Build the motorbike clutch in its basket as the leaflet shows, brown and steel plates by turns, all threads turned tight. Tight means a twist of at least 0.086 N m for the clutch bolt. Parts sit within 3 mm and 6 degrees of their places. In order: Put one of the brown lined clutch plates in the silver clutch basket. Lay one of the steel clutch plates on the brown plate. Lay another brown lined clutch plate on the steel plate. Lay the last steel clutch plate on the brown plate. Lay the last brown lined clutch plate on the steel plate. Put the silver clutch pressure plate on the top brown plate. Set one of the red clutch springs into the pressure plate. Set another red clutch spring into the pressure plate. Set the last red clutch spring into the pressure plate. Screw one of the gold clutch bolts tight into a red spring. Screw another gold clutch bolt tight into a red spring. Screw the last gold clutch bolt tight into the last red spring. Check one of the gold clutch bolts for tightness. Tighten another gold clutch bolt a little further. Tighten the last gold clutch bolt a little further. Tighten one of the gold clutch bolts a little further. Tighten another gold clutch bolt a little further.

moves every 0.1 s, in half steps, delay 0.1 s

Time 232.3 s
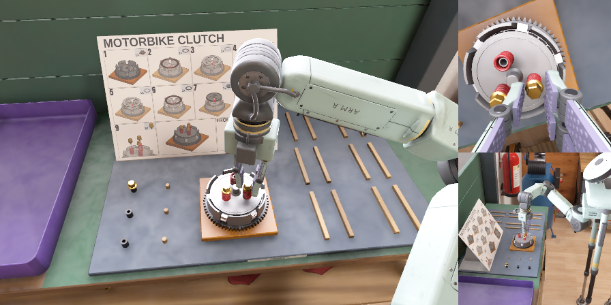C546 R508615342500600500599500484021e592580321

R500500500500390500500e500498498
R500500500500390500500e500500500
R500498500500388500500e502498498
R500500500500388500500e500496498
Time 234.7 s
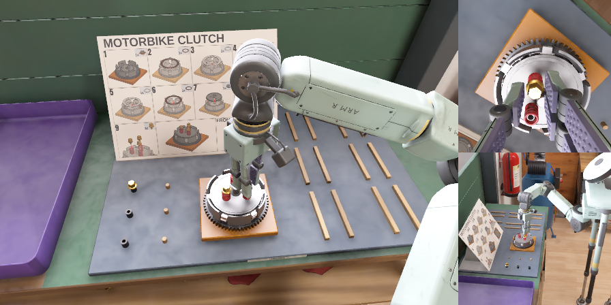C546 R508616342500600500425500434021e592579321

R500500500500562500500
R500500500500590500500e506452473
R500500498500604500500e504464478
R500500500500610500500e501478486
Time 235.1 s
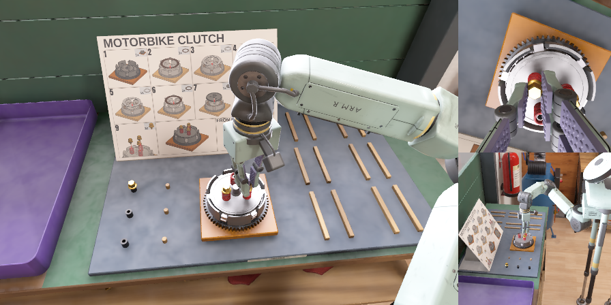C546 R508616342500600500406500466014e593574318

R500500500500612500500e500498498
R500500500500612500500e501496496
R500500500500610500500e500498500
R500500500500612500500e499506504
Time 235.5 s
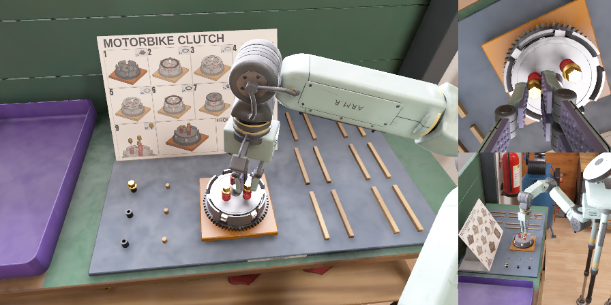C546 R508616342500600500409500541014e593572316

R500500500500610500500e500504502
R500500500500610500500e500500500
R500500500500614500500e500500500
R500500500500612500500e501494496
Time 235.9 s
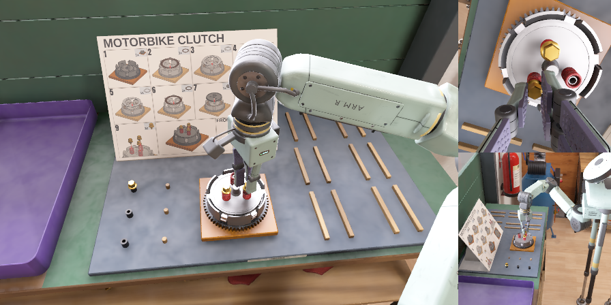C546 R508616342500600500465500594013e593572316

R500500500500610500500e500498498
R500500500500610500500e501494496
R500500500500614500500e500500500
R500500500500610500500e501508504
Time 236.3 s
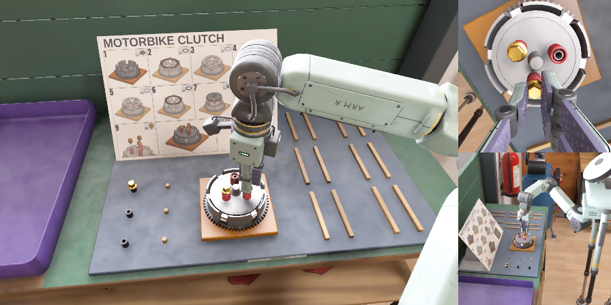C546 R508616342500600500542500591013e593571316

R500500500500612500500e500504502
R500500500500612500500e500498500
R500500500500614500500e500498500
R500500500500614500500e502502500
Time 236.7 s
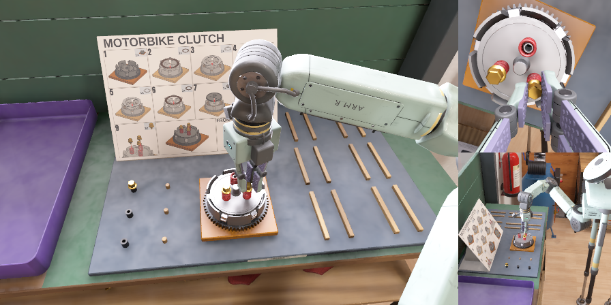C546 R508616342500600500594500535013e593572316

R500500500500612500500e500504502
R500500500500612500500e500504502
R500500500500612500500e501494496
R502500500500612500500e500500500
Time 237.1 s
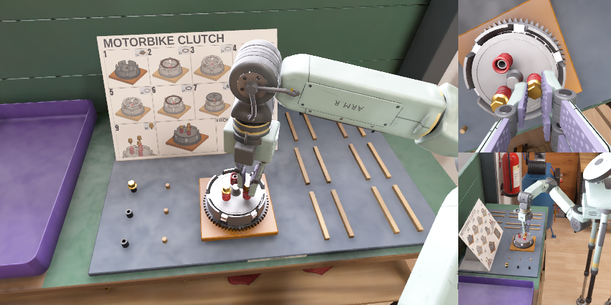C546 R508616342500600500591500458013e593572316

R502500500500612500500e502488492
R502500500500612500500e500486490
R500500500500606500500e500484490
R500500500500568500500
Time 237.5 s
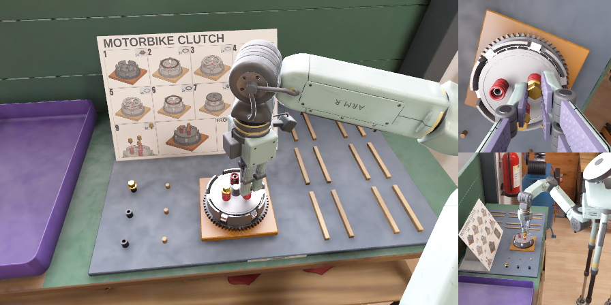C546 R508616342500600500534500406013e593570315

hold
hold
hold
R502500500500470500510
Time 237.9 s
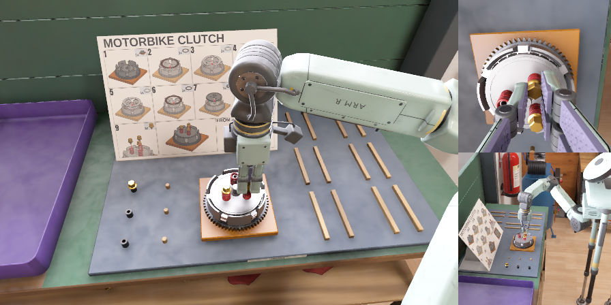C546 R508616342500600500504500400013e593568314

R502500500500438500508
R500500500500410500500e498550530
R500500500500396500500
R498500500500386500500
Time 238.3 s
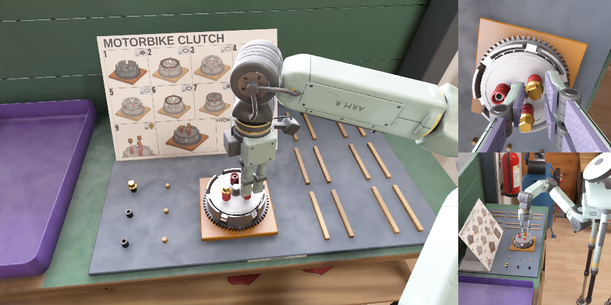C546 R508616342500600500540500408022e593574317

R500500500500386500500e495522515
R500500500500384500500e498500502
R500500500500384498500e502500500
R500500500500388500500e500500500
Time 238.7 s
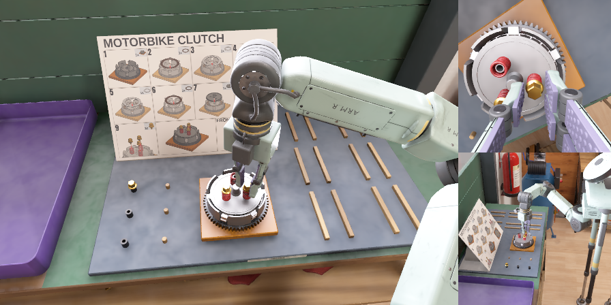C546 R508616342500600500594500466022e592580321

R500500500500386500500e500502502
R500500500500386500500e502500498
R500500500500386500500e500498498
R500500500500384500500e500500500
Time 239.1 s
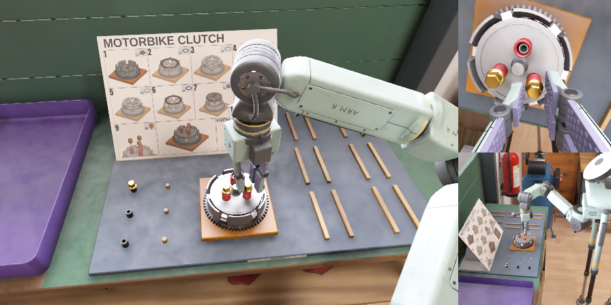C546 R508616342500600500590500544022e592580321

R500500500500386500500e502498498
R500500500500386500500e500504502
R500500500500386500500e502502500
R500500500500384500500e502498498
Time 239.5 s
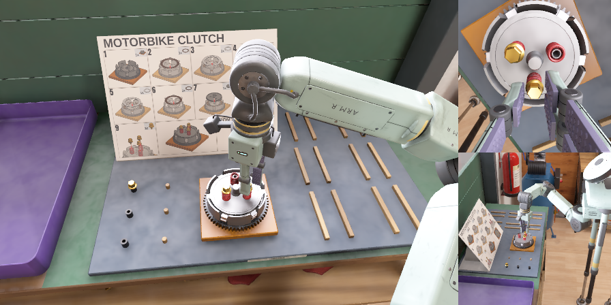C546 R508616342500600500530500595022e592580321

R500500500500386500500e502502500
R500500500500386500500e502500498
R500500500500384500500e500504502
R500500500500388500500e500500500
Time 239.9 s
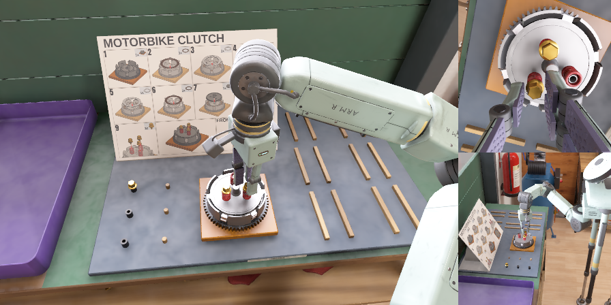C546 R508616342500600500450500587022e592580321

R500500500500386500500e500500500
R500500500500384500500e500502502
R500500500500384500500e500496498
R500500500500384500500e500502500
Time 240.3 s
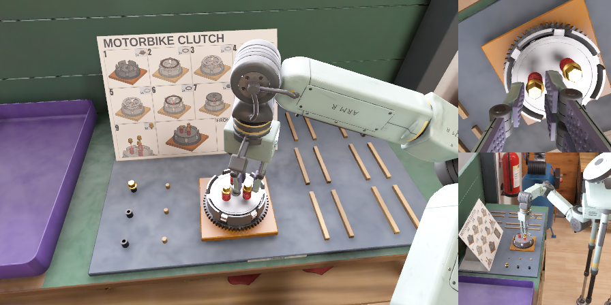C546 R508616342500600500403500525022e592581321

R500500500500386500500e500500500
R500500500500386500500e500498500
R500500500500390500500e500500500
R500500500500428500500
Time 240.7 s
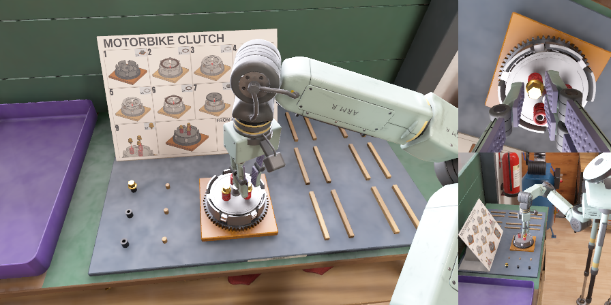C546 R508616342500600500415500447022e592580321

R500500500
R500500500500496500500
hold
R500500500500504500479
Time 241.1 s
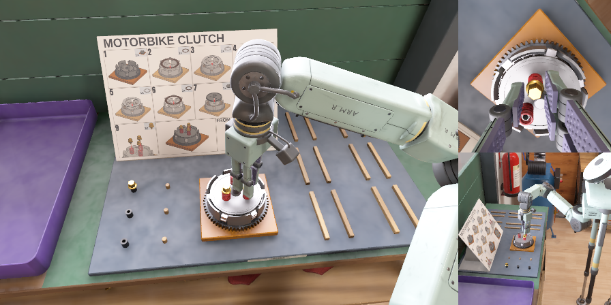C546 R508616342500600500436500423022e592582322

R500500500500530500500
R500500500500560500500
R500500500500590500500e506452473
R500500500500606500500
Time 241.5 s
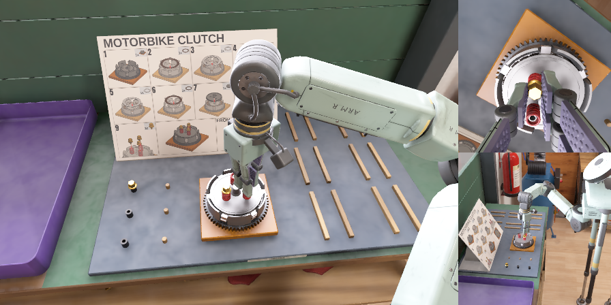C546 R508616342500600500418500443014e592579320

R500500500500614500500e502468482
R500500500500614500500e500486492
R500500500500614500500e498494498
R500500500500614500500e498496498
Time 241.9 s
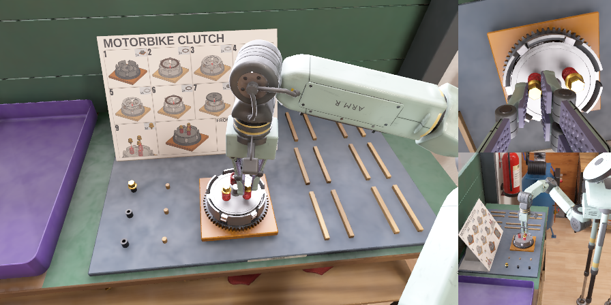C546 R508616341500600500402500519013e593572316

R500500500500616500500e500500500
R500500500500616500500e500502502
R500500500500614500500e500504502
R500500500500614500500e500502502
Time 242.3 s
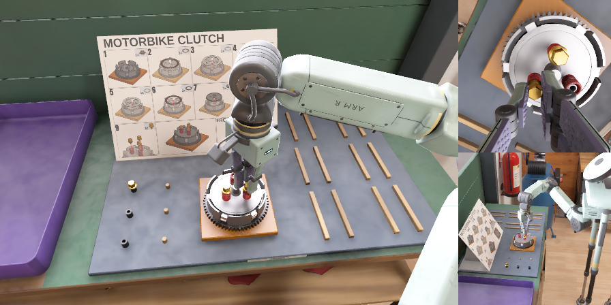C546 R508616341500600500446500584013e593572316

R500500500500616500500e500502502
R502500500500614500500e500502502
R502500500500616500500e499494496
R502500500500616500500e500498498
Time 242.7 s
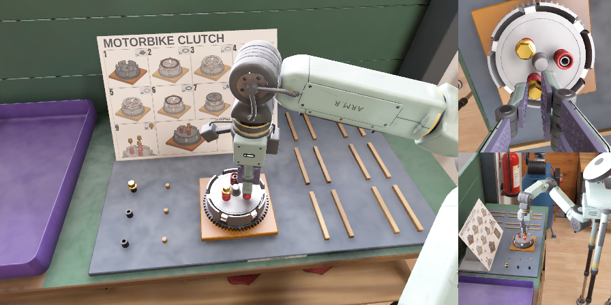C546 R508616341500600500523500597013e593572316

R502500500500616500500e500504502
R502500500500614500500e500500500
R502500500500616500500e500500500
R502500500500616500500e501494496
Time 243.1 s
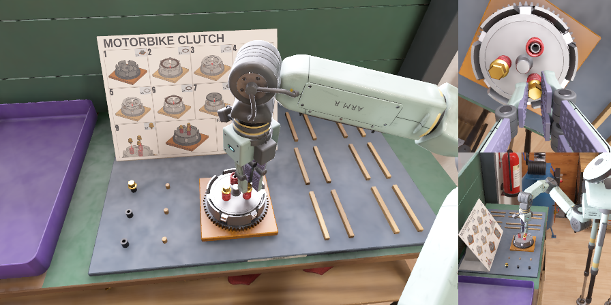C546 R508616342500600500587500550013e593572316

R502500500500614500500e500498498
R502500500500614500500e502506502
R502500500500614500500e500500500
R502500500500616500500e500498498
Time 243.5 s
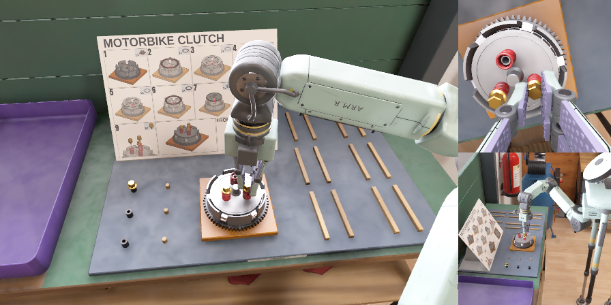C546 R508616342500600500596500472013e593572316

R502500500500616500500e502506502
R500500500500616500500e503494495
R500500500500616500500e501474484
R500500500500608500500e500480488
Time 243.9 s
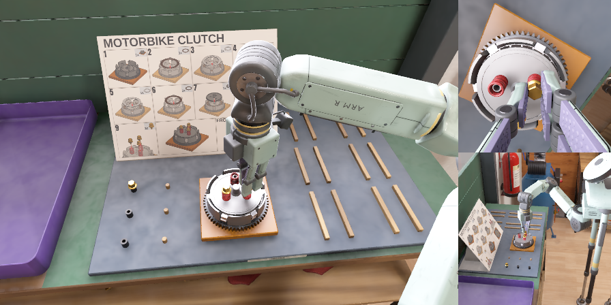C546 R508616342500600500545500411013e593572316

R500500500500570500500
hold
hold
R500500500
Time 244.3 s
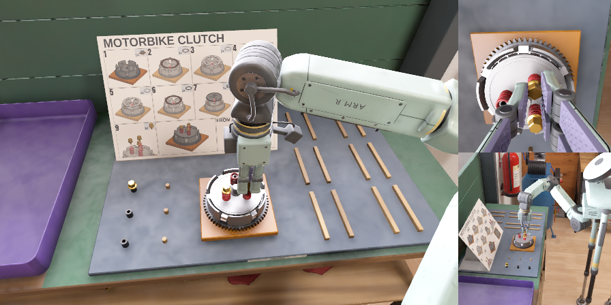C546 R508616342500600500507500400013e593568314

R500500500500500500510
R500500500500500500509
hold
hold
R500496500
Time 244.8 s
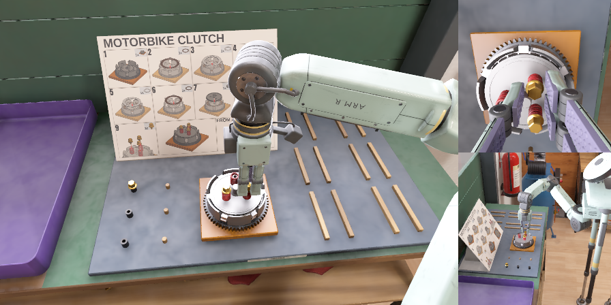C546 R508616342500600500506500400022e593568314

R498480500500488500500
R491462502500472500500e487504514
R470462506500442500500e466514534
R449472512500414500500e446524552
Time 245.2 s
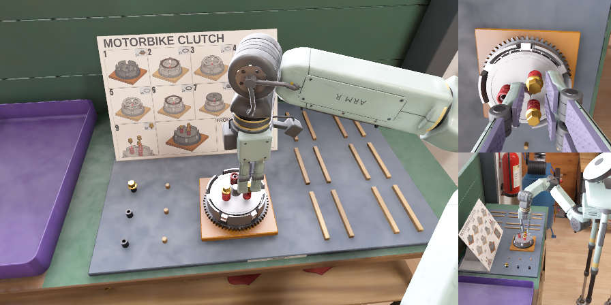C546 R507612342500600500515500401022e592568315

R427488518500398500500e426530562
R414498519500394500500e415534564
R406510519500396500500
R402516521500394500500
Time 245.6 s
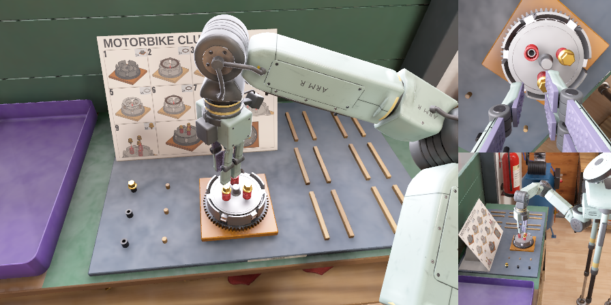C546 R494609345500600500573500432022e578574327

R399520522502394500500
R399520522502394502500e407508526
R401520523502396502500e408504518
R399520524502394502500e403516517
